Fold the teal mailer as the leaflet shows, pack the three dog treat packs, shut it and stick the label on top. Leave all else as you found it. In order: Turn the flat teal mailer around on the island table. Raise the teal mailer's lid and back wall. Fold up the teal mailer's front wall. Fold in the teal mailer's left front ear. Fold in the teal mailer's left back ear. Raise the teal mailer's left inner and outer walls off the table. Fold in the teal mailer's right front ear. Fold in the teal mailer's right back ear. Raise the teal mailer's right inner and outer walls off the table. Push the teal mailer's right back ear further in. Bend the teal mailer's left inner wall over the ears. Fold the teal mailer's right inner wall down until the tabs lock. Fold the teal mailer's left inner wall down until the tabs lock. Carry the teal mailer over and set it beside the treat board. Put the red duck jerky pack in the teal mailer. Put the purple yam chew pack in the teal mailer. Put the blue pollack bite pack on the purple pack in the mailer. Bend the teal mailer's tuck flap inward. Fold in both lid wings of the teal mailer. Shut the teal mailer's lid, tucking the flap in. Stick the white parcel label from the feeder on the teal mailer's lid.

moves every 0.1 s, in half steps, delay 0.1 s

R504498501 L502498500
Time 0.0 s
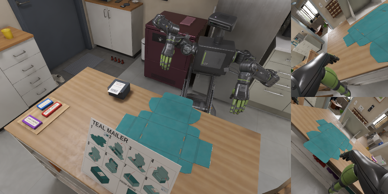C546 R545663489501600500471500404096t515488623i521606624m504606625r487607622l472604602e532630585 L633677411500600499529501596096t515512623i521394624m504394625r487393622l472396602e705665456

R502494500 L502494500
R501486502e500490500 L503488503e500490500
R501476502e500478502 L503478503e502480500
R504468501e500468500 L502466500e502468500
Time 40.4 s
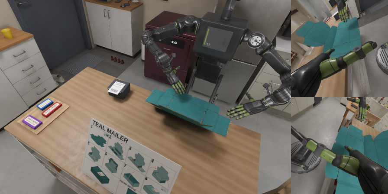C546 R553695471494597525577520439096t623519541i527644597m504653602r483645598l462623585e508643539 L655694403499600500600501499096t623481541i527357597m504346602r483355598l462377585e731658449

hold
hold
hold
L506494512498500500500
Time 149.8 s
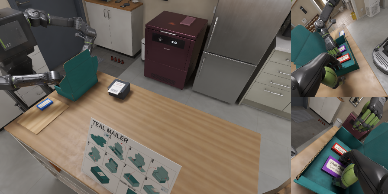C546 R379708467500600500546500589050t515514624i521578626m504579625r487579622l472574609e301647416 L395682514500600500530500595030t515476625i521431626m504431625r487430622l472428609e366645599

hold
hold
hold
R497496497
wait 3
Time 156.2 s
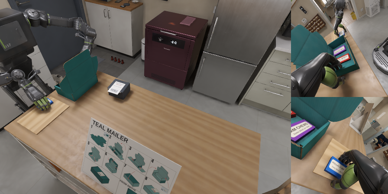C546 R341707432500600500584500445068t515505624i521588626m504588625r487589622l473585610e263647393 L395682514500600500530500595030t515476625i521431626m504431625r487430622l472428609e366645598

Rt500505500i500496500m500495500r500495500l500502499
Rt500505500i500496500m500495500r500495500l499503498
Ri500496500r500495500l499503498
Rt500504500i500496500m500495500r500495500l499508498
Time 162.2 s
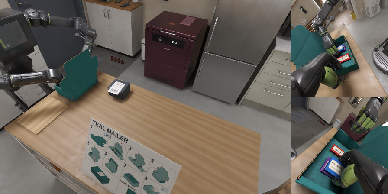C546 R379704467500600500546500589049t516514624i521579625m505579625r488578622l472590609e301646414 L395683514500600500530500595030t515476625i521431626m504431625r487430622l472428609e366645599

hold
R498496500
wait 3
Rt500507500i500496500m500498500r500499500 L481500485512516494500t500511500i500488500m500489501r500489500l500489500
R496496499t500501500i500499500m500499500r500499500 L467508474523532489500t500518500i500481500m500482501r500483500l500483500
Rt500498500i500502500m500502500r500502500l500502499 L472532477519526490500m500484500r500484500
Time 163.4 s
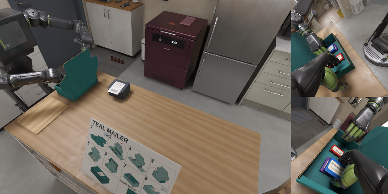C546 R379702466500600500546500589058t516510625i521583626m504583625r488583622l473591609e301645414 L391694511506599513545486588066t515493625i521413626m504413625r487412622l472411609e368649591

R482434498t499500500l499497501 L498542500
R478430497l500496501e494462480 L496530499
R480430497500502498500 L498530500
R486438497506520493500 L498526500
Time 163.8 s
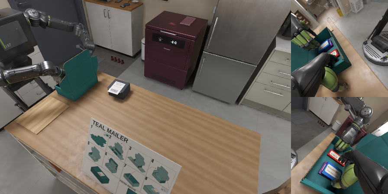C546 R376689466500600500546500589064t515507625i521586626m504586625r488587622l472589609e299638410 L391706511507599513545486588066t515494625i521412626m504413625r487412622l472411609e366653590

R491444494511538486500 L498526501
R496448491515544481500 L497528503i500498500
R497448493515546481500 L499526504504500499500
R497450493517546481500 L499526506i500496500m500498501
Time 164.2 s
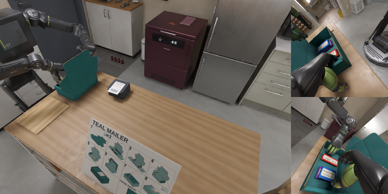C546 R374676466511599506565488575064t515507625i521586626m504586625r488587622l473588609e291633402 L391707510506599510546488588064t515494625i521416625m504414625r487412622l472411609e366655590

R497450495517546481500 Li499495500
R499450498515546481500 Li499494500m500497501
R500448498515546481500 Li499493500
R507444497517546481500 Lm500496501
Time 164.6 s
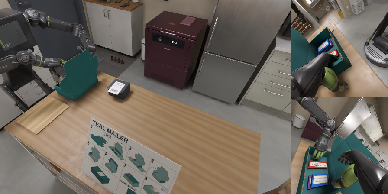C546 R374665465529595510583470547064t515507625i521586626m504586625r488587622l473588609e283632397 L391707510505599509546490588064t515494625i522416625m504414625r487412622l472411609e366655590

R513440497515546481500 Li499492501
R521434499515548481500 Lm499496502
R527430498515548481500e541506526 Li498491500
R531430499515546481500e550500532
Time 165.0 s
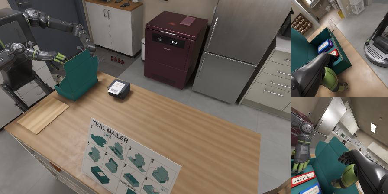C546 R377652464546589508588454512064t515507625i521586626m504586625r488587622l473588609e285637399 L391707510505599509546490588064t515494625i522415626m504414625r487412622l472411609e366655590

R533432501515546481500e558496540 Li498490500m500496502
R535436500515546481500 Li499490500
R539446499515544481500
R549480491509530488500 Li498489499m500496501
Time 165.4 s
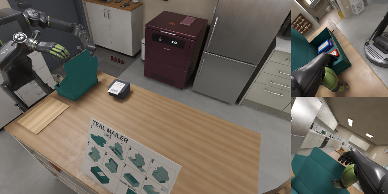C546 R384637464560580499578442477064t515507625i521586626m504586625r488587622l473588609e297636407 L391707510505599509546490588065t515494625i521415626m504413625r487412622l472411609e366655590

R557516483503514495500 Lm500496501
R539538484500504498500
R514546491e494520501 Li498489498
R501548496
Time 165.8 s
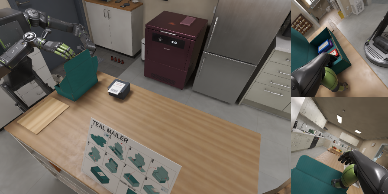C546 R395637462564577494570439463064t515507625i521586626m504586625r488587622l473588609e303639413 L391707511505600508546490588066t515494625i521414626m504412625r487412622l472411609e365655590

R499542498
R499528498
hold
Li500494500
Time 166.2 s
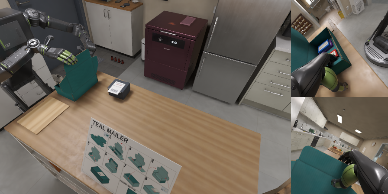C546 R395646462564576494570438464064t515507625i521586626m504586625r488587622l473588609e301643413 L391707510506599508546490588068t515494625i520410625m504413625r487412622l472411609e365655590

hold
Li500495500
Lm499495502
R500500498 Li501496500
R502500499 Li501497501
hold
Li501498501m498495503
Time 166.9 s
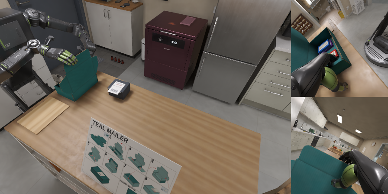C546 R395646462564577494570438464064t515507625i521586626m504586625r488587622l473588609e301643413 L391707510506600508546490588067t515494625i520410625m505413625r487412622l472411609e365655590

Lm498494502
Li501498500
Rt500504500i500496500m500495500r500495500l500495500 L497522505i502498500
R499498498 L497514505i502499500
R499496498i500496500m500495500r500495500l500495500 L497512503m497494502
R499494498t500503500i500495500m500495500r500495500l500495500 L497512503i501501500m497494501
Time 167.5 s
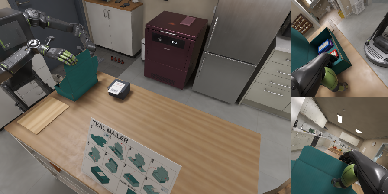C546 R395646461564577494570439464058t515510625i521584626m504583625r488583622l473584609e301643413 L391707510506599509546490588068t515494625i521410626m504413626r487412622l472411609e365655590

R498494500t500504500m500495500r500495500l500495500
Ri500495500m500495500r500495500l500495500 Li501502500
Rt500504500i500495500m499495500r500495500l500495500
R498498500t500504500i500494500m499495500r500495500l500495500 Li501503500m498494501
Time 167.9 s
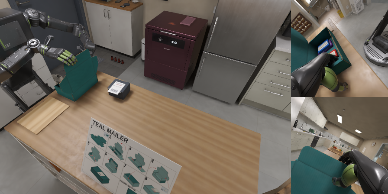C546 R395645461564577494570438464049t515514625i521579626m505577625r488578622l473578609e301643413 L391707510506599510546489588068t515494625i521410626m504413625r487412622l472411609e366655590

R498498500497500493500t500504500i500494500m500495500r500495500l500495500 Li500503500
R496500499490500481500t500505500i500494500m500495500r500495500l500495500 Li500504500
R496504501486500472500t500505500i500494500m500495500r500495500l500495500e488522497
R496504501484500470500t500505500i500494500m500495500r500495500l500495500 Li500505500e503496497
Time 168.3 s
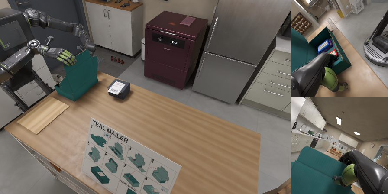C546 R395645461569572491566433466037t515518625i521571626m504571625r488572622l473572609e300645413 L391707510506599510546488588067t515494625i522410625m503413625r487412622l472411609e366655590

R496504501484500470500t500506500i500494500m500495500r500495500l500495500 Lm499493502
R496502501485500468500t500506500i500494500m500495500r500495500l500495500 Li499505500
R494506501484500470500t500506500i500493500m500495500r500495500l500495500 Li499502500
R489506504484502470500t500501500i500499500m500495500r500495500l500501500 Li499500500
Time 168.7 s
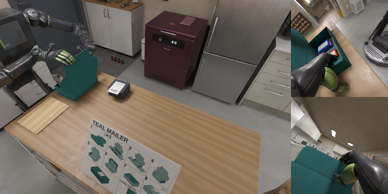C546 R395645462584553484548416475026t515524625i521565626m504565625r488565622l472566609e297650413 L391707510506599510546488588065t515494625i522415625m504413625r487412622l472411609e366654590

R485510505484502470500t500501499i500499499m500495500r500495500l500501500e490526506 Li500498500
R482514508484500470500m500495500r500495500e490524506 Li500497500
R480520508483500467500m500495500r500495500e490526508 Lm499493501
R477528509483502467500m500495500r500495500
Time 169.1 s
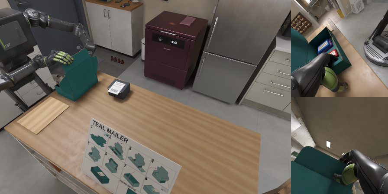C546 R392646463593531479528405485023t516524625i521566626m504558625r488559622l472568609e295656414 L391707511506599510546488588066t515494625i521414625m504413625r487412622l472411609e366654590

R482532508484502470500m500494500r500499500 Lm500493501
R489532502486500470500t499502500m500499499r500498499l501499500 Lm500493502
R499530498486500470500t500515497i499490497m500498498r500497499l501498500
R503524497486502470500t502527492i499484495m501496497r500496498 Lm500494502
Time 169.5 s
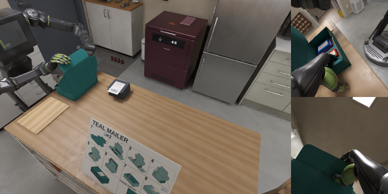C546 R388649465597505477505400498020t516524624i521567626m504553626r488557622l472569609e293661416 L391707511506599510546488588067t515494625i521413625m504412625r487412622l472411609e366654590

R503520497489500477500t503532487i499479493m501493496r500496498l500496499
R503512497493500486500t503523490m501493497r500496499l500494499
Rt502520491i499486495m500489495r500498500l500498500
Ri499489496m500488494l500499500
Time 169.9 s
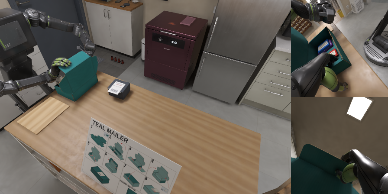C546 R388652465597488477489401506000t517540621i521555623m505552624r488553620l472566609e294664419 L391707510506599510546488588066t515494625i521413625m504412625r487412622l472411609e366654590

Rt502521491i499488496m501487494r501497499l500499500
R499498496t502522490i500488496
Rt502523490i500488496m504487494
Li500500501
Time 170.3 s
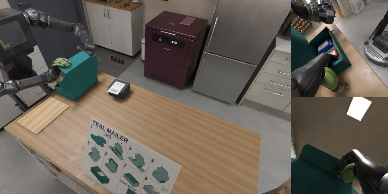C546 R388652465597487477488401506000t516539621i520554623m502550624r488551620l472564609e294664419 L391707510506599510546488588067t515494625i521413625m504412625r487412622l472411609e366654590

Lm499494502
hold
Rm504487492r500497499l501499500 L499498498500500500500
Li501500500
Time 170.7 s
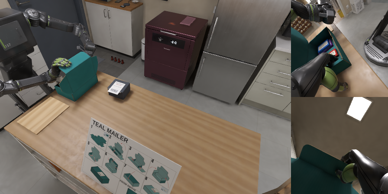C546 R388652465597487477489401507000t516539622i520554623m502549625r488551620l472564609e294664419 L391707511506599510546488588067t515494625i521413626m504412626r487412622l472411609e366654590

hold
Li500500499m499498500
Ri500490496m503486491r501496498
L498498500500500500500m500499500
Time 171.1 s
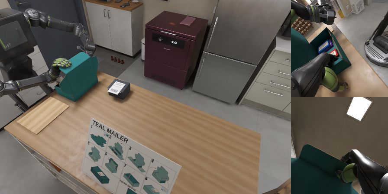C546 R389652465597487477489401507000t516539622i520553623m502549625r488551621l473563609e294664419 L392706510506599509546489588068t515494625i521413626m503409627r487412622l472411609e366654590

Lm500500499
Lm501501499
Lm501502499
R498498500t501523490i500491497 Lm501503500
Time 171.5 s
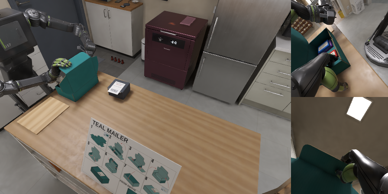C546 R389652465597487477489401507000t516539622i520553623m504550625r488551621l473563609e294664419 L392707510506599509546490588068t515494625i521413625m503409626r487412622l472411609e366654590

Rt501520491i500492497 Lt500503500i500497500m500499500r500497500l500496499
R498490500508500510500t500510497i500496499m500494497r500498499 Lm500499500
R499478498518500529500t500499500i500501500m500501500r500501500
R499474498522500540500t500498500i500503500m500503500r500503500l500503500
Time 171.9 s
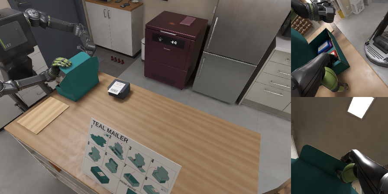C546 R389651465597495477496400502000t516538622i520554624m504550625r488550621l473563609e294663419 L392707510506599509546490588071t515496625i521410625m504410626r487410622l472408608e366654590

R498476500523500542500t500497500i500504500m500505500r500505500l500505500e498484483
R498480500523500542500t500487501i500515501m500518501r500517501l500512500e505478487
R498482500523500542500t499471501i499528501m500526501r500529501l499523501e510476492
R498476500523500544500t499468501i500534500m500529500r500533501l499525499e514472493
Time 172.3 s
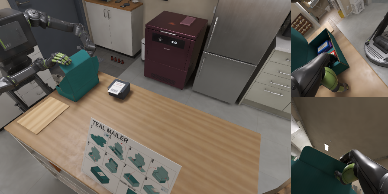C546 R389648465594526478524404487010t516533623i521560624m504557625r488557621l473568609e293660415 L392706510506599509546490588072t515496625i521410625m504410626r487410622l472407608e366654590

R494470501523500544500t499479500i500521500l500515498e521466497 L496498499
R484452507523500542500i501508500m500514499l501505498e529454499 L496488499506500499500
R473434512523500544500t500499500e538444503 L498472501509500498500
R463448500514492544500r500501500l500501500e518442486 L504448509500494500500
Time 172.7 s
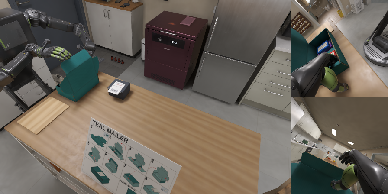C546 R387641466578561487556423470071t515503624i521591625m504587625r488590622l472591608e297652414 L392705510506599511546487588072t515496625i521410625m504410626r487410622l472407608e366653590

R456476477502480546500l500501500e482452461 L512426521489484504500
R454492461494474544500e461454448 L519412525483478504500
R452496458492474541500e458452449 L521410525482476506500
R456498459494474542500 L521412525482478506500
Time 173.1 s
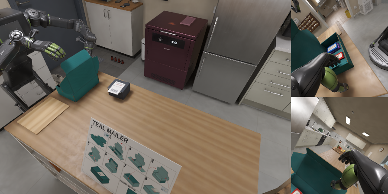C546 R377637461554584496582446479071t515503624i521590625m504590625r488590622l472593608e295641407 L395689514503600503535496594072t515496625i521410625m504410626r487409622l472407608e366648596

R462502460494474544500 L521412525482478506500
R464504459494468534500 L521412525484476507500
R465508455497460520500 L521414525485478505500
R467514449498454510500 L512438517489484504500
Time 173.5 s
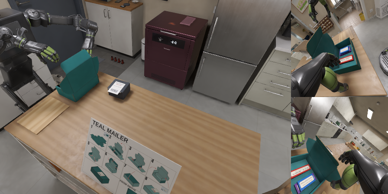C546 R369638452530595501595470502071t515503624i521590625m504590625r488590622l472593608e287633399 L400670520499600490518510598072t515496625i521410625m504410626r487409622l472407608e364642604

R469518446500452502500 L501474506
R474520443500450500500
R478520446500450500500
R484512463500464498500 L500500500
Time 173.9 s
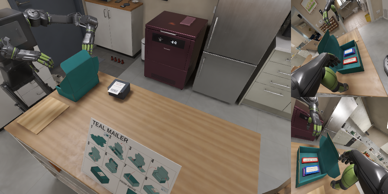C546 R363642441525596510589473536071t515503624i521590625m504590625r488590622l472593608e271636393 L401664521498599487513514598072t515496625i521410625m504410626r487409622l472407608e363640607

R493504486
hold
hold
hold
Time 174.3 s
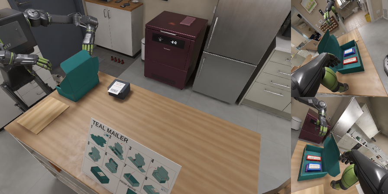C546 R362643437525596513584472546071t515503624i521590625m504590625r488590622l472593608e267637392 L401665521498599487513513598072t515496625i521410625m504410626r487409622l472407608e363640607

hold
R496498501
hold
R496498501
R496498501
hold
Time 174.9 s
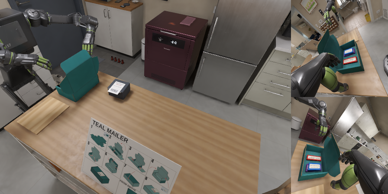C546 R361643438525596513585472545071t515503624i521590625m504590625r488590622l472593608e267637392 L401665521498599487513513598072t515496625i521410625m504410626r487409622l472407608e363640607

hold
R501504494491482488500 L506492499491516488500
R505508487481466475500 L515484497481530475500
R506510481478460470500 L517482498478536470500
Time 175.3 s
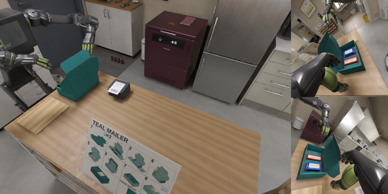C546 R362644437530595511578469554071t515503624i521590625m504590625r488590622l472593608e266638392 L403664521503598482522517596072t515496625i521410625m504410626r487409622l472407608e363640607

R505510481480460471500 L517484498480536471500
R504510482478458470500 L519484498481536469500
R506510483478458470500 L519484498479538468500e508504485
R506512481478460470500 L518484500478538470500
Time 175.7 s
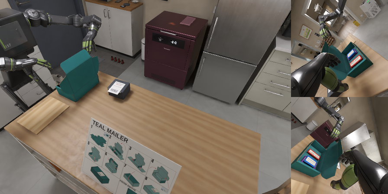C546 R364646433547588508550466580071t515503624i521590625m504590625r488590622l472593608e265643392 L408660520518592464551522583072t515496625i521410625m504410626r487409622l472407608e363642605

R506512481479460468500 L520484501480536471500
R506512481479460468500 L521484499480536471500
R506510481478460470500 L521484499480536471500
R506512481478460470500 L521486499480536471500
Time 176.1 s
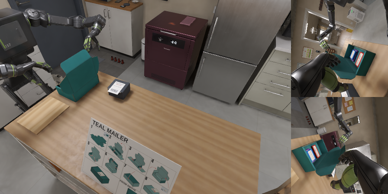C546 R367649429563577512516472595071t515503624i521590625m504590625r488590622l472593608e266647394 L413656519524580445576520562072t515496625i521410625m504410626r487409622l472407608e365644601

R508512483478460470500 L521486499481536469500
R508512485476460470500 L517490496481536469500
R511514490478460470500 L514496491480534471500
R518526500485470478500 L510512476486526480500
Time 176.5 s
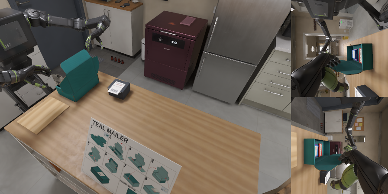C546 R369652425574564521481489598071t515503624i521590625m504590625r488590622l472593608e272649397 L417654518523565427593508536072t515496625i521410625m504410626r487409622l472407608e368645593

R528540513489482487500e531506515 L506528458493514488500
R533548524493492494500 L497538450
R533548534499498498500 L490542453
R530546538 L488542456500500500500
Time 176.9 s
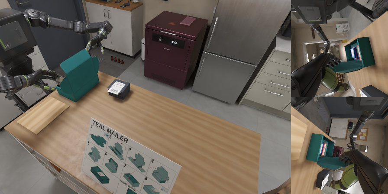C546 R376660429576559527469498595071t515503624i521590625m504590625r488590622l472593608e278651400 L418661508520559422596502527072t515496625i521410625m504410626r487409622l472407608e370647585

R527540535 L488536462
R514522520 L493520478
R503508507
L496498499
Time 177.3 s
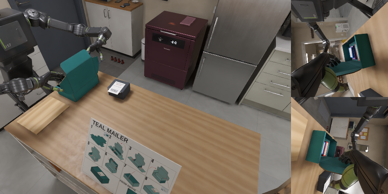C546 R381668435576559527469497595071t515503624i521590625m504590625r488590622l472593608e282655405 L417667502520559422596503527072t515496625i521410625m504410626r487409622l472407608e370651581

Le502494500
hold
hold
Rt500507500i500494500m500495500r500496500l500495501 Lt500496500i500506500m500505500r500504500l500507501
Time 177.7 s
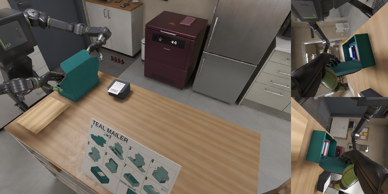C546 R381668435576559527469497595071t515503624i521590625m504590625r488590622l472593608e282655405 L417667502520559422596502527072t515496625i521410625m504410626r487409622l472407608e370651582

Ll500508501
Ri500494500m500495500r500496500l500494501 Lt500496500i500506500m500505500r500504500l500507501
Rt500505500i500495500m500495500r500496500l500495500 Lt500496500i500506500m500505500r500504500l500505500
Rt500505500i500495500m500495500r500496500l500495500 Lt500496500i500505500m500505500r500504500l500505500
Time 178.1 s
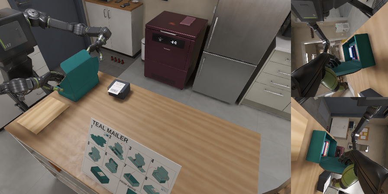C546 R381668435576559527469497595060t515510624i521584625m504585625r488587622l472587609e282655405 L417667502520559422596502527063t515493625i521416625m504415626r487413622l472415609e370651582

Ri500495500m500495500r500495500l500496500 Lt500496500i500505500m500505500r500505500l500505500
Rt500504500i500495500m500495500r500495500l500495500 Lt500496500i500505500m500505500r500505500l500505500
Rt500504500i500495500m500495500r500495500l500495500 Lt500496500i500505500m500505500r500505500l500505500
Rt500504500i500495500m500495500r500495500l500496500 Lt500496500i500505500m500505500r500505500l500505500
